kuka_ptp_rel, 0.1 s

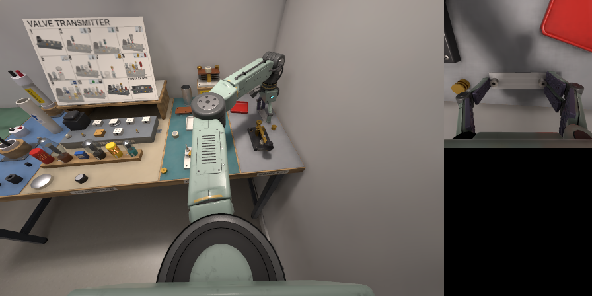R joints -11 96 87 57 -97 -92 33, 858 -227 13, 1 -9 -100, 99 17 0, 99. Torso joints 608. Base. Camera 233 -1 483, 64 -1 -76, -1 -100 0

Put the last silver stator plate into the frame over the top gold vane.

PTP_REL {A1 0.09, A2 0.31, A3 -0.24, A4 -0.22, A5 -0.12, A6 -0.38, A7 0.07}
GRIP(85.0)
